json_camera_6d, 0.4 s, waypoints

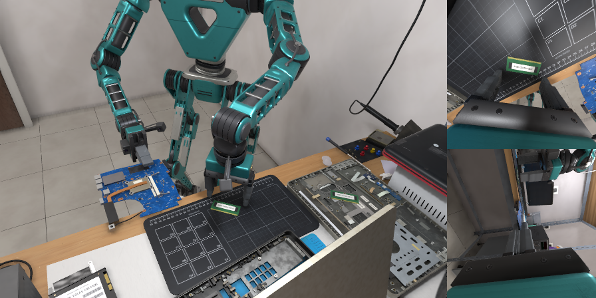R -208 41 845, 47 58 -66, 7 -77 -63, 4. L 12 109 741, -2 74 67, -96 -20 20, 80. Camera 1319, 4 -79 -62
{"right": {"position": [-0.208, 0.041, 0.845], "rotation": [0.880, -0.249, 0.405, 0.071, -0.774, -0.630], "gripper": 0.004}, "left": {"position": [0.012, 0.109, 0.741], "rotation": [-0.288, 0.639, -0.713, -0.957, -0.204, 0.204], "gripper": 0.080}}

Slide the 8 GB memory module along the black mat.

{"right": {"position": [-0.208, 0.041, 0.845], "rotation": [0.880, -0.245, 0.408, 0.078, -0.772, -0.631], "gripper": 0.000}, "left": {"position": [0.011, 0.117, 0.748], "rotation": [-0.282, 0.641, -0.714, -0.959, -0.200, 0.198], "gripper": 0.077}}
